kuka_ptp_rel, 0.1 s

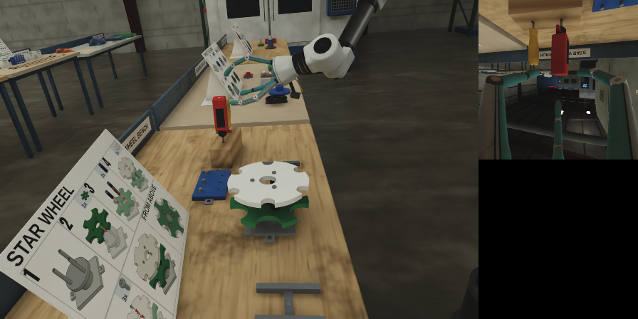R joints -47 111 2 120 -24 -52 73, 626 -426 250, 92 -16 -35, 32 83 45, 90, tips 0 -52 199, 44 26 199, -45 26 199. Torso joints 477. Base. Camera 427 548 515, 18 -87 -45, -98 -16 -9

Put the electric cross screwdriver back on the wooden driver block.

PTP_REL {A1 6.47, A2 -2.64, A3 -2.60, A4 2.63, A5 6.16, A6 0.96, A7 -7.62}
GRIP(90.5)
